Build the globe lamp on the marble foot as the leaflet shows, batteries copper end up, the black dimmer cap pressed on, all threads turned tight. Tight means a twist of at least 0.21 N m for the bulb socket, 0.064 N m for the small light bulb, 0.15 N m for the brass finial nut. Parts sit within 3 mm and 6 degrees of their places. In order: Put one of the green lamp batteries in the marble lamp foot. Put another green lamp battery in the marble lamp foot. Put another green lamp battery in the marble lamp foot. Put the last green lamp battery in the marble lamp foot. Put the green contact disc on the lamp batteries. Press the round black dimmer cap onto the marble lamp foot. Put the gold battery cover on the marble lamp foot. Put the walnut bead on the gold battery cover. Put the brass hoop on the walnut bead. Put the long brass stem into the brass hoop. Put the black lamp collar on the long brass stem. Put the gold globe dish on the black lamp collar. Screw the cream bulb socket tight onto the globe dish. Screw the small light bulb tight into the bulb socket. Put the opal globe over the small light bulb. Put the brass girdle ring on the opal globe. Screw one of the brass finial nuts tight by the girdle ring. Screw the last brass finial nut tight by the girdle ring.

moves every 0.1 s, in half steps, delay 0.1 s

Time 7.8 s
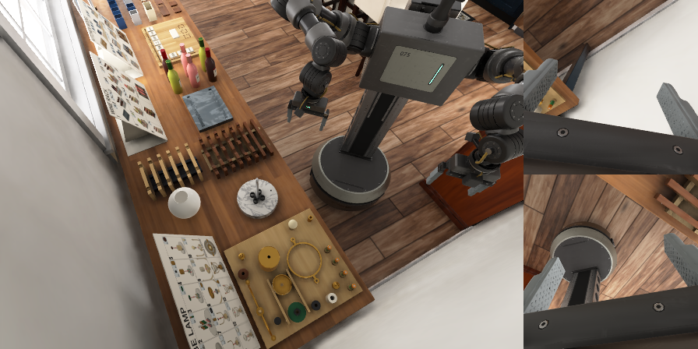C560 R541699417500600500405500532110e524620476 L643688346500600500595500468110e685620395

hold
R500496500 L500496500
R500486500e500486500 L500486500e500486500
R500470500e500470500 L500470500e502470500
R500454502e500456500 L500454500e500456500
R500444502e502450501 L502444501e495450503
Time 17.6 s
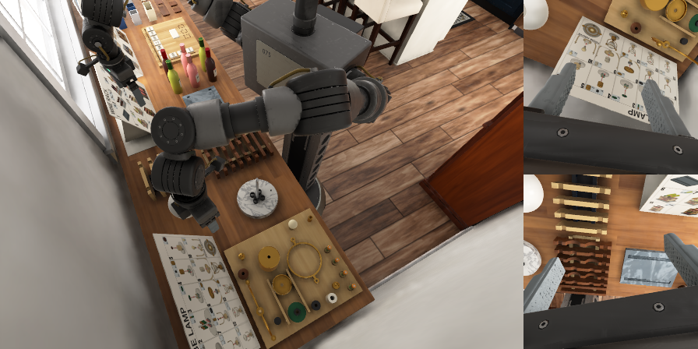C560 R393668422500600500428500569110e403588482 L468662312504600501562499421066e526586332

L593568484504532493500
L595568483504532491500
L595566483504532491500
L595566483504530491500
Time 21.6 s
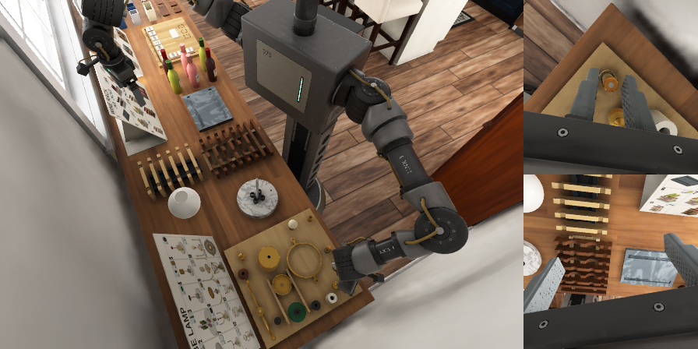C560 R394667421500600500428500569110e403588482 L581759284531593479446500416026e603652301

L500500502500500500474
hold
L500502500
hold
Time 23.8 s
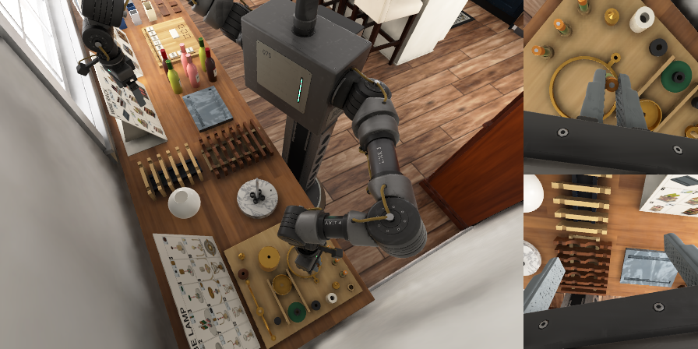C560 R394667421500600500428500569110e403588482 L544736299531593479446499416013e565634297

L395488560e389488527
L402492569e384482539
L407494576e384482547
L413498581
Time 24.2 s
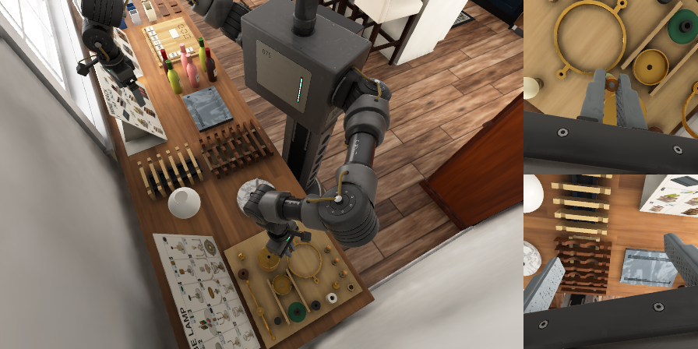C560 R393668421500600500428500569110e403588482 L525734309532593479446500416013e541630303

L419502590e398498556
L424506595e400496563
L433508599e405502568
L439512605e415514566
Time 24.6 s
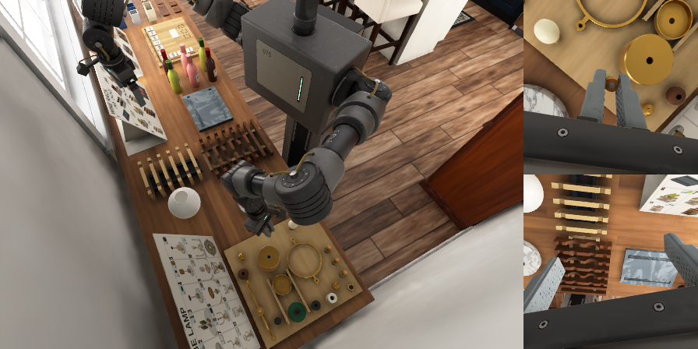C560 R394668421500600500428500569110e403588482 L507734328531593479446499416013e520629315

L448514607e423526566
L452516608e421514581
L453516610e423506589
L455516610e430514591
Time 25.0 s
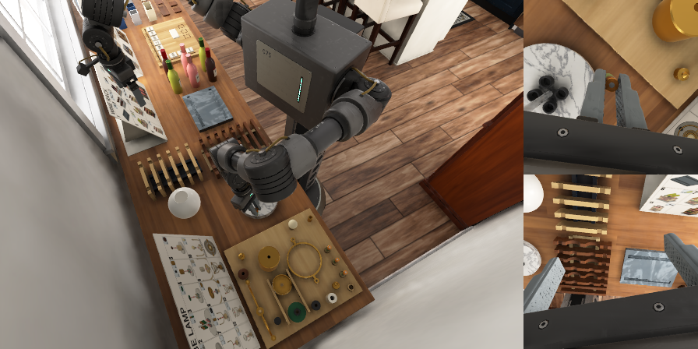C560 R394668422500600500428500569110e403588482 L496737349532593479446500416013e503632329

L457518609e440524585
L464520599
L490526568
L519532535
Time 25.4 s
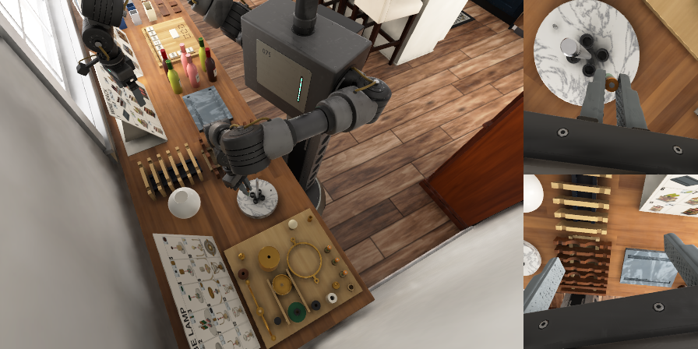C560 R393667422500600500428500569110e403588482 L487740370532592479446500416013e491636347

L530526505
L527516493
L515506492
hold
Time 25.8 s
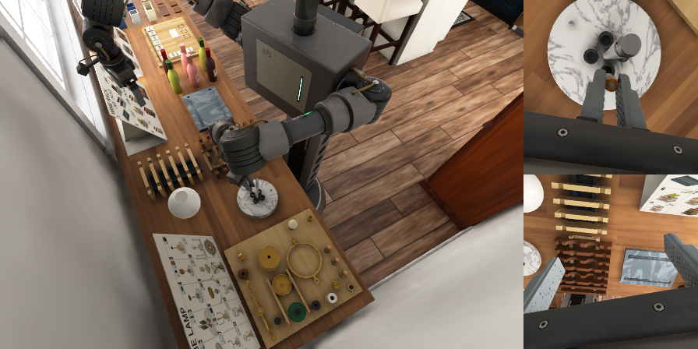C560 R394667421500600500428500569110e403588482 L491745374531593479446500416013e490641348

hold
hold
hold
L501500498
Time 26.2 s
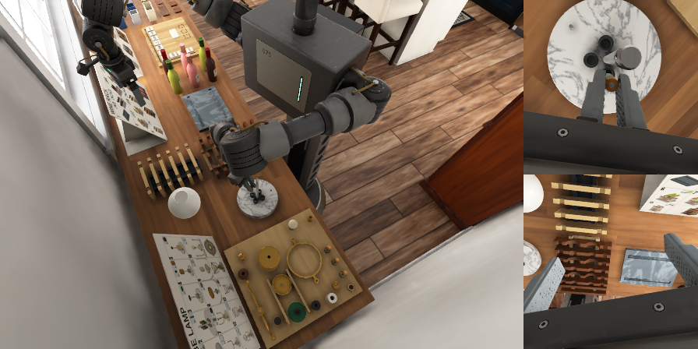C560 R394667422500600500428500569110e403588482 L492746374531593479446500416013e490641347

L503502497
L503504497
L502508500
L500510500
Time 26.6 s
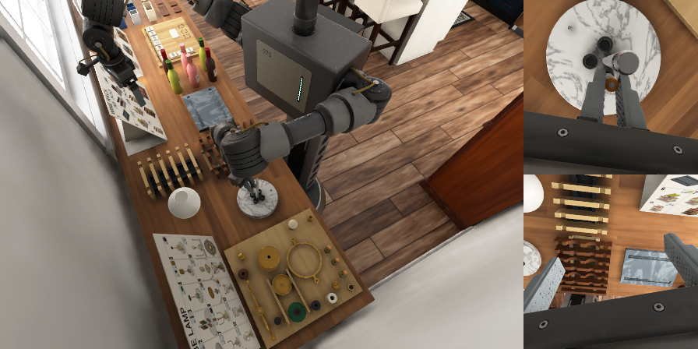C560 R394667421500600500428500569110e403588482 L492746373531593479446500416013e490641347

L500510500
L500510500
L500512500
L500512502
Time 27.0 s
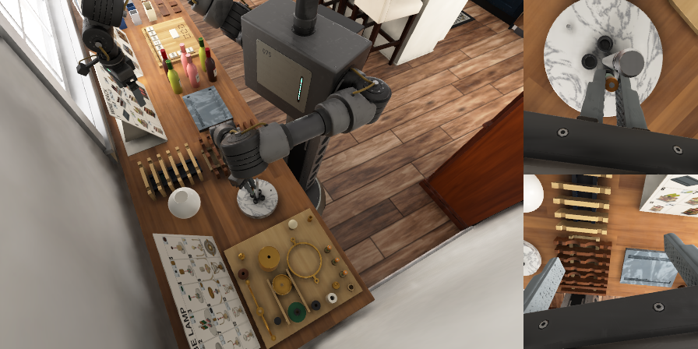C560 R394667422500600500428500569110e403588482 L492748373531593479446500416013e490643347

L500512502
L500512500
L500512498
L500510500
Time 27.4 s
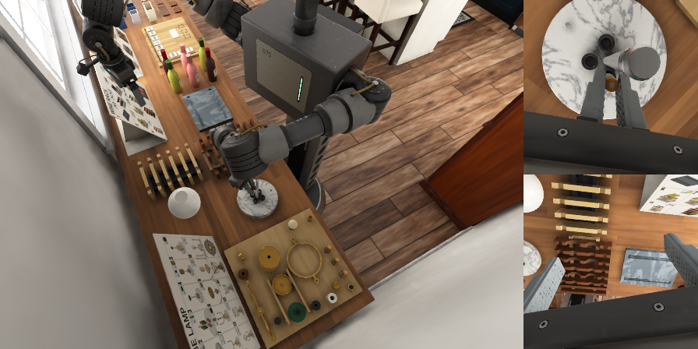C560 R394667422500600500428500569110e403588482 L492751374531593479446500416013e490645348

L502510500
L502512500
L500512500
L500508500
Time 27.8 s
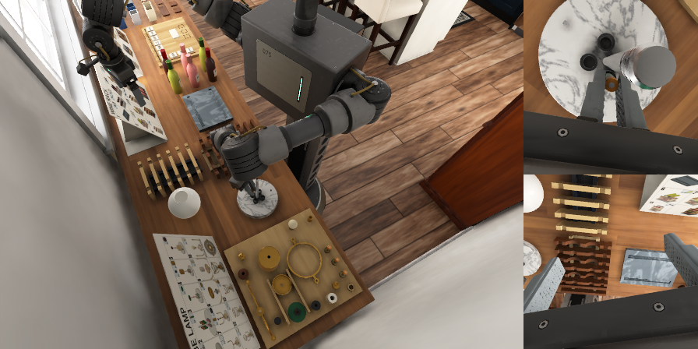C560 R394667422500600500428500569110e403588482 L492753373531593479446500416013e490647348

L500504500
hold
hold
L500500500
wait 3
L500500500500500500510
L500500500500500500509
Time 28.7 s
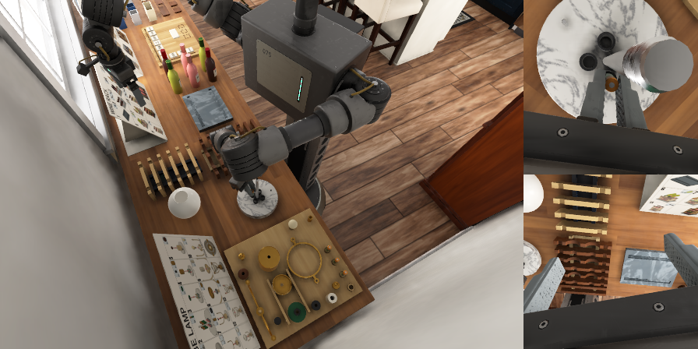C560 R394667422500600500428500569110e403588482 L492754373531593479446500416013e490648348

hold
hold
L499496502
L491488506
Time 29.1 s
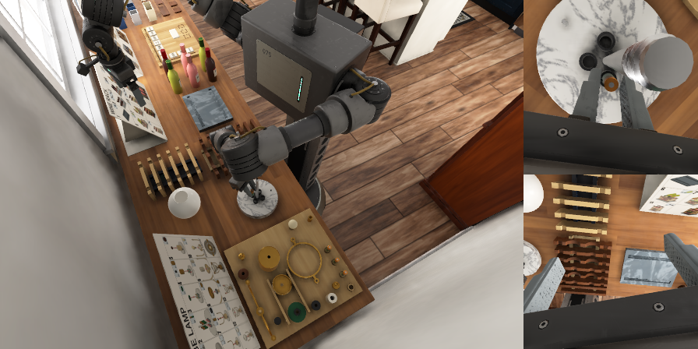C560 R394667422500600500428500569110e403588482 L492754373532593479446500416022e490648348

L481474513
L464452521
L458436514502506501504
L469430483505516505500
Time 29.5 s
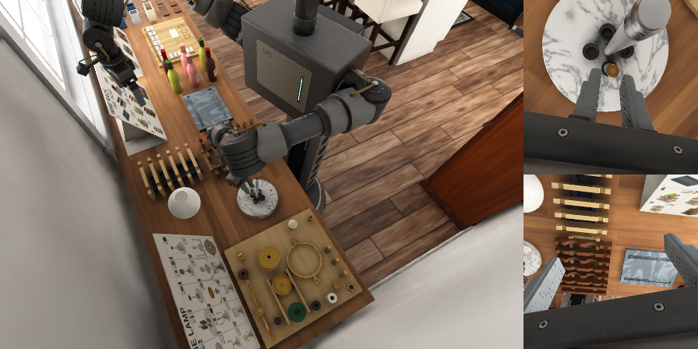C560 R394667421500600500428500569110e403588482 L488749376531593479446500416022e489644350

L493442446510528508500
L520462415514534509500
L537478396517536510500e574452400
L541486391515534511500
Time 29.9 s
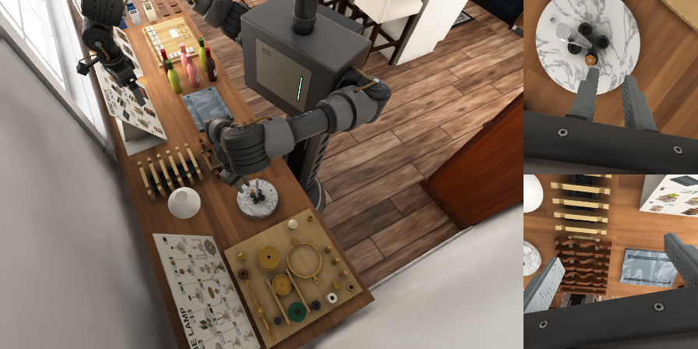C560 R393668422500600500428500569110e403588482 L485737368524595481433502426026e494633342

L541486397515534511500
L544486401515536511500e618492391
L548488402514536509500e631502394
L553492405516536508500e638510407
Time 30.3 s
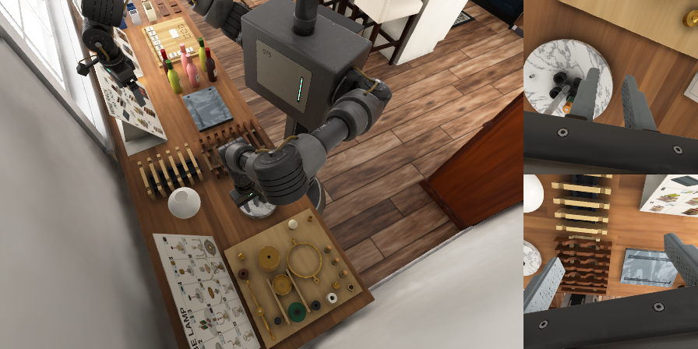C560 R394667422500600500428500569110e403588482 L493734347513598487417503445026e514626320

L558494410516536508500e645514419
L564496416516536506500e641514437
L570498423516536506500e640516451
L574500431517536504500e639524462
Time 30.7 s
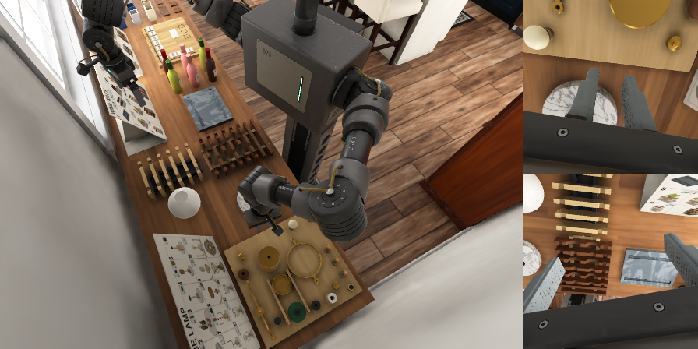C560 R394667421500600500428500569110e402588482 L505733328505600496405504468026e542629303

L579504437517538504500
L589508441517538502500
L594512446517536502500
L600514453518536500500e605522499
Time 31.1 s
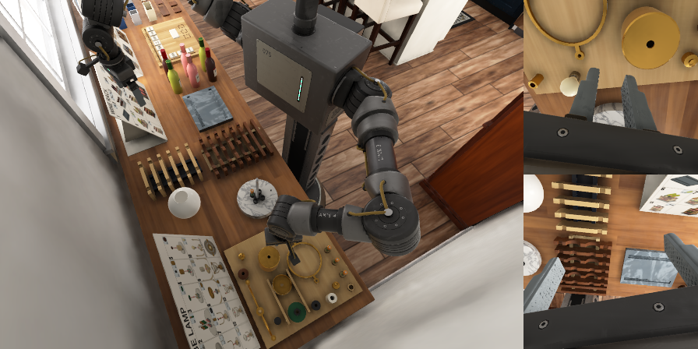C560 R394667421500600500428500569110e402588482 L520734315503600507400504493026e568632297

L602516461518536498500e594528504
L607518466518536498500e582522509
L611518467518536498500e570508510
L611518467517538496500e560508508
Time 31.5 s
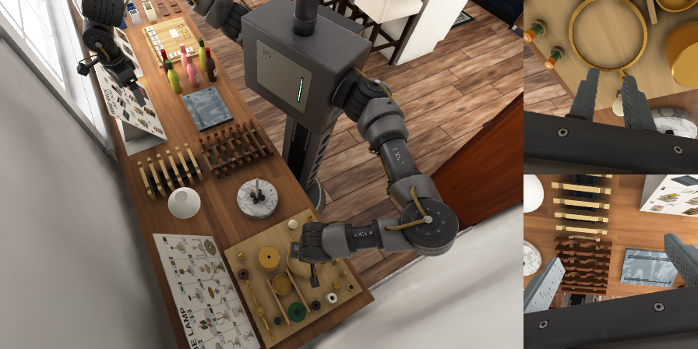C560 R394668422500600500428500569110e403589482 L540737307507598518402504518026e587637298

L612520469516536496500e554520512
L610522471516536496500
L601518473516532496500
L581522476514528497500
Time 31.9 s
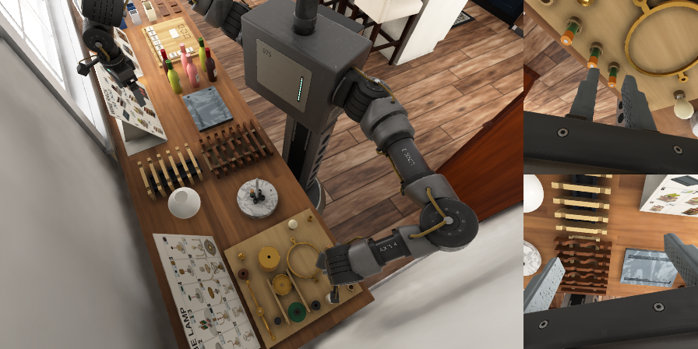C560 R394667421500600500428500569110e402588482 L563741300514595527409502542026e599640300

L557524482510520498500
L531526492
L512520497
hold
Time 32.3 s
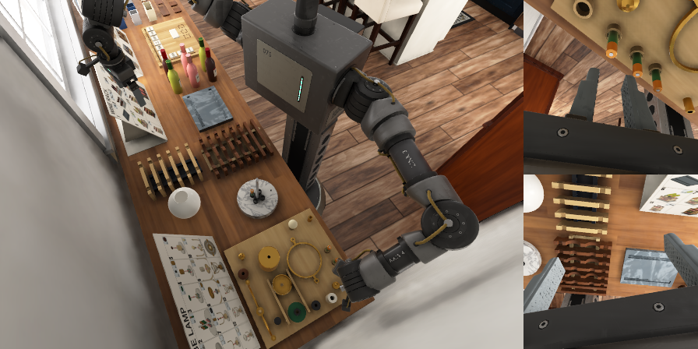C560 R394667421500600500428500569110e402588482 L575746297520593532416499554026e601642300

hold
hold
hold
L500512500
L500526500
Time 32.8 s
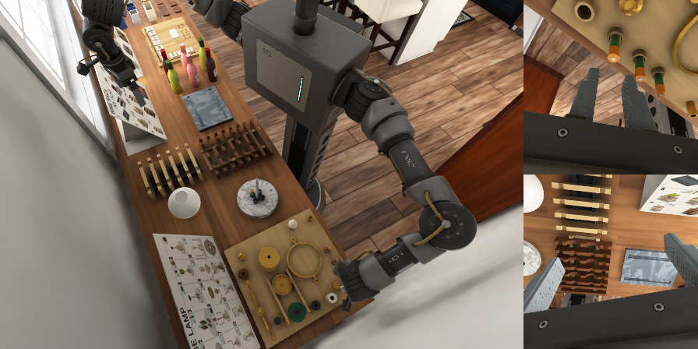C560 R394667422500600500428500569110e402588482 L575747296520593531416500554026e600643300

L500542500e489532497
L500550500e487538497
L500544502e489532498
L500528500e494520499
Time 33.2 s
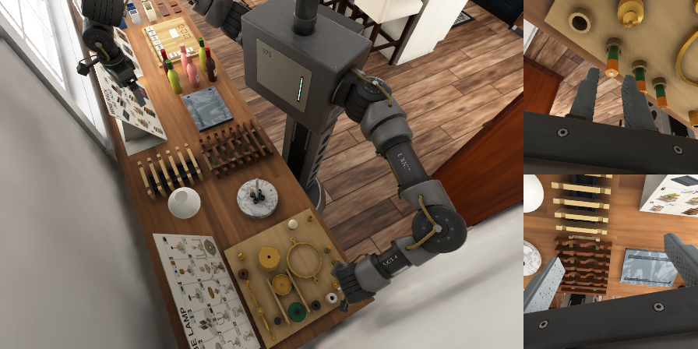C560 R394667422500600500428500569110e402588482 L576754297520593532416500554026e598648300

L500512500e500514500
hold
hold
L500500502500502500474
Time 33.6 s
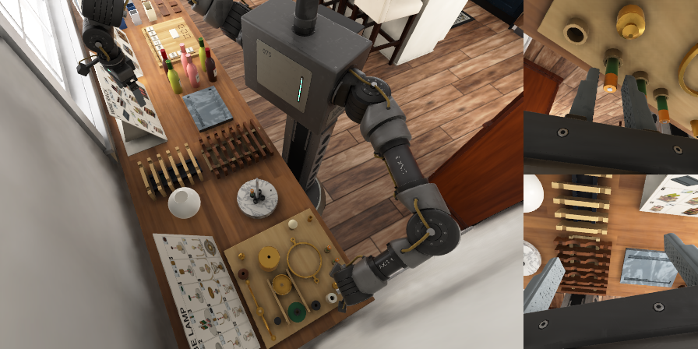C560 R394667421500600500428500569110e402588482 L575758297520593532416500554026e598651300

L500502500
L500502500500500500500
hold
hold
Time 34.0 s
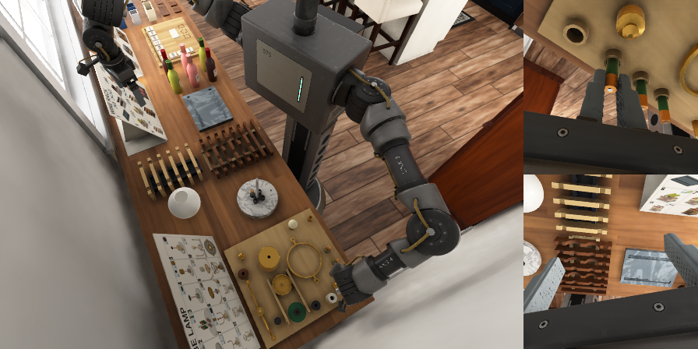C560 R394667421500600500428500569110e402588482 L575758297520593531416500555014e598651300

hold
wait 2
L500488500
L500472500
L498450500
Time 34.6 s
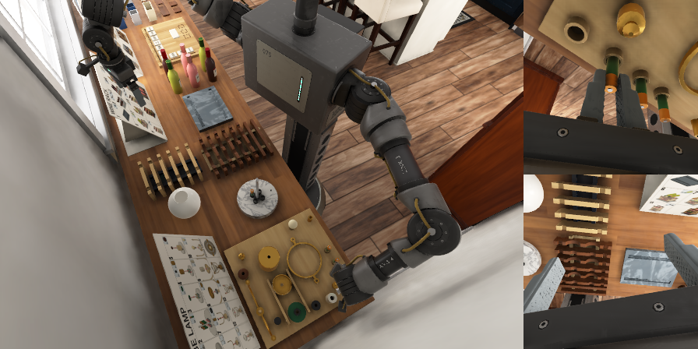C560 R394667421500600500428500569110e403588482 L575757297520593531416500554013e598651300

L491438504
L457450517500494500500
L421474532500488500500
L394490540502484500500
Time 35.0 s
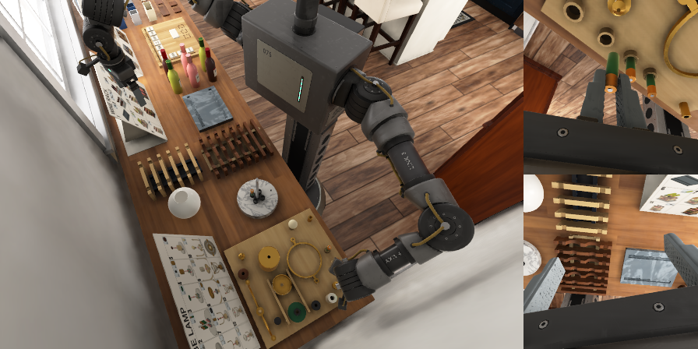C560 R394667422500600500428500569110e402588482 L570747299519593531415500552013e601646300

L389494541502484500500e430502484
L387492542500482500500
L390492545500482500500
L393492551500482502500
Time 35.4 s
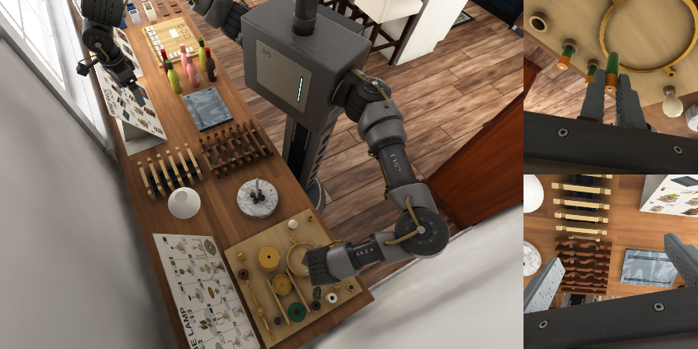C560 R393668421500600500428500569110e402588482 L549746307516593534409501542013e588647298

L394492557500482502500
L398492562500482502500
L403492567500482500500e430508499
L409494576500484500500
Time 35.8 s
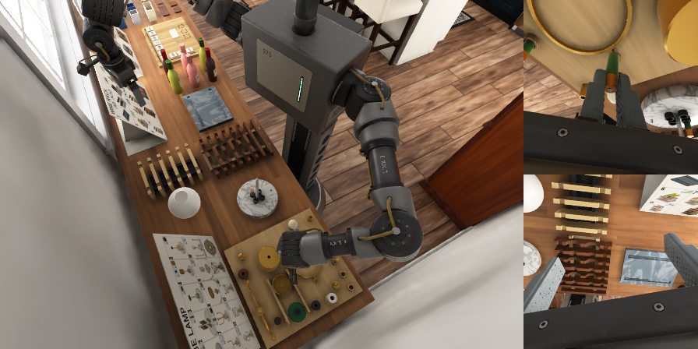C560 R394667421500600500428500569110e402588482 L528744319511593535405500531013e575649297

L415492580500484500500
L420492587500482502500
L425492590500482502500
L428492594502482501500
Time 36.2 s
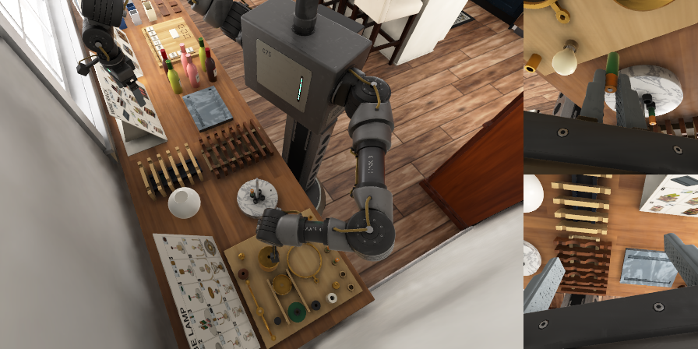C560 R394667422500600500428500569110e402588482 L511743335507593536402500519013e562652298

L431492595502484500500e426512516
L439498595500486500500e429516519
L449504595500488500500e433522522
L467510584500492500500
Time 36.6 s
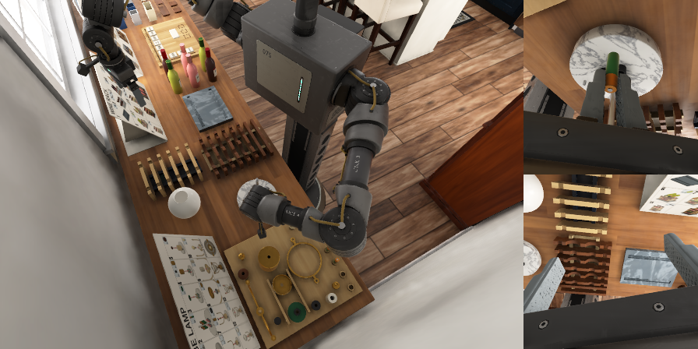C560 R394667421500600500428500569110e403588482 L498742354503593537400500509013e548655301

L484514568500494502500
L495514548
L499510529
L501506514
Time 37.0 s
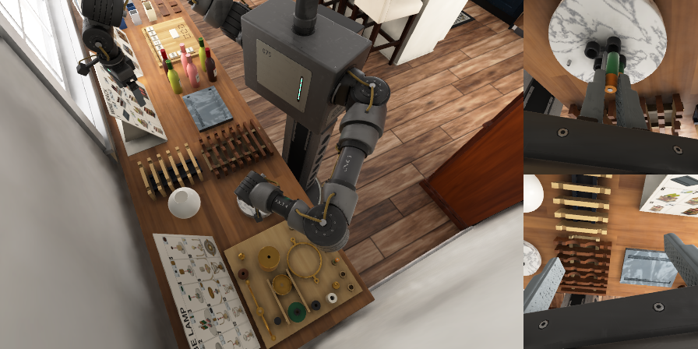C560 R394667422500600500428500569110e402588482 L495745367501593537400500505013e540660305

hold
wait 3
L500500500
L500504500
L500508500
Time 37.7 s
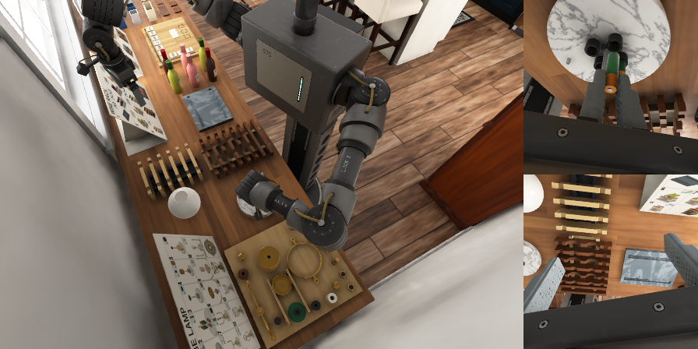C560 R394667421500600500428500569110e402588482 L495745368501593537400499505013e539661305

L500510500
L500512500
L500512500
L500512500
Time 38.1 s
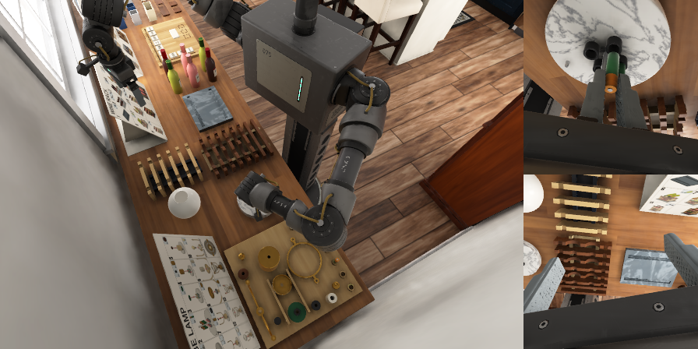C560 R394667422500600500428500569110e402588482 L495747368501593537400499505013e539663306

L500510500
L500512502
L500512502
L500512500
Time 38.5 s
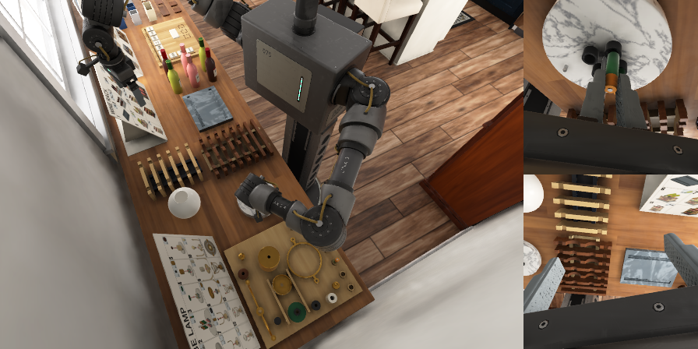C560 R394667421500600500428500569110e402588482 L495749368501593537400500505013e539664306

L500510498
L500512500
L500512500
L502512500
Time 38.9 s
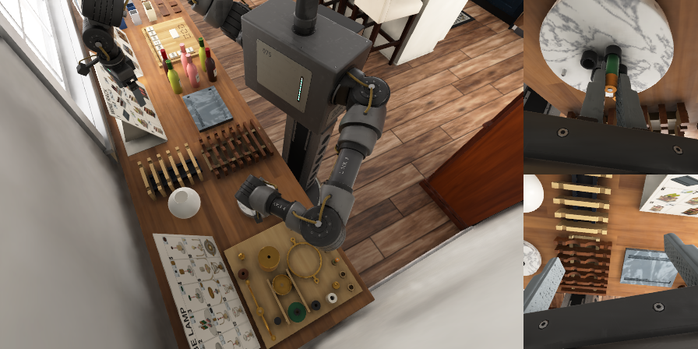C560 R394667422500600500428500569110e402588482 L495752368501593537400500505013e539666307

L502508500
hold
hold
L500502500500500498510
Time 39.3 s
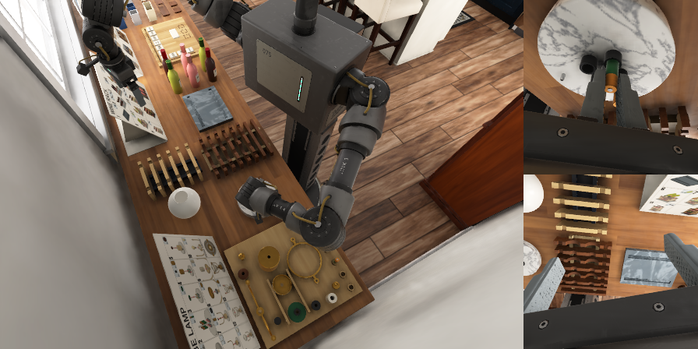C560 R394667422500600500428500569110e402588482 L495753368501593537400499505013e539667307

L500502500500500498509
hold
hold
L499494496
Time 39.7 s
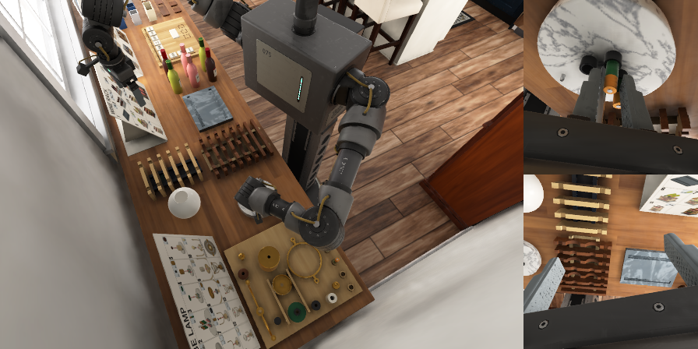C560 R394668421500600500428500569110e402588482 L495754368502593537400500505022e538667307

L499486488
L500470473
L500454457
L510442440498496500504
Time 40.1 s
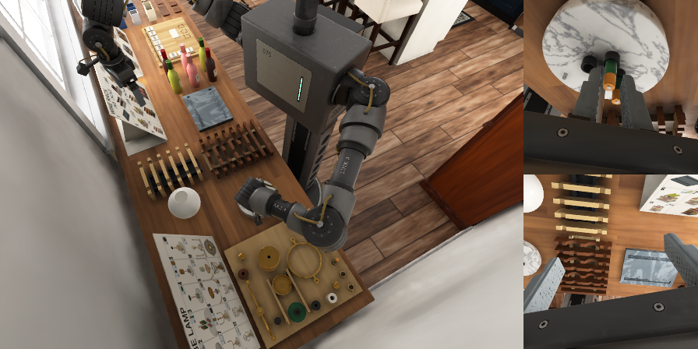C560 R394667422500600500428500569110e402588482 L495750364502593537400500505022e539665306

L529442425492490500500
L554456425487482497500e569446471
L574478431483476496500
L588496439479472497500
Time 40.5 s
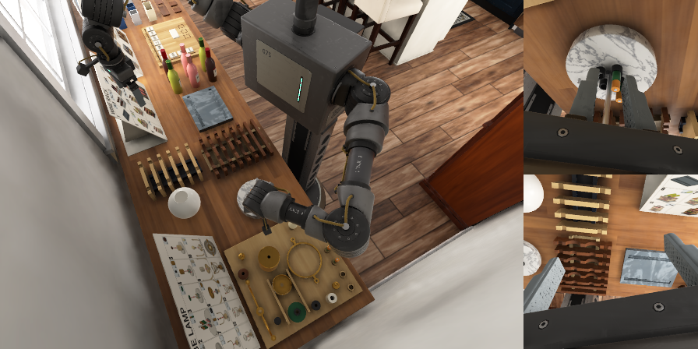C560 R394668421500600500428500569110e402588482 L502740350500595531400501496026e550655301

L592506445476470495500
L592508447476470495500
L592508447478470493500
L594508446478470493500
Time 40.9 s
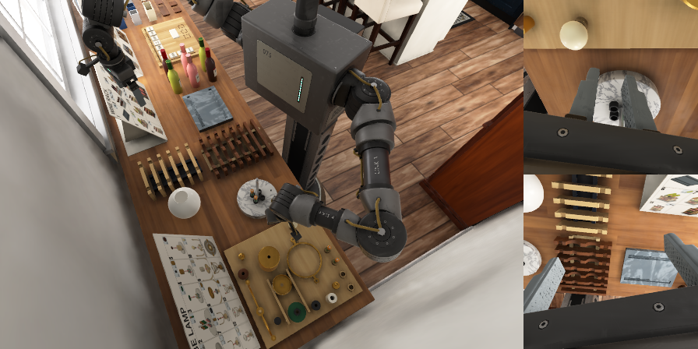C560 R394667421500600500428500569110e403588482 L520741339497599515403501476026e567652297

L596506446479470491500e572484501
L596506446479470489500e560474502
L596506446479468489500e561476504
L596506448479470489500e562486508
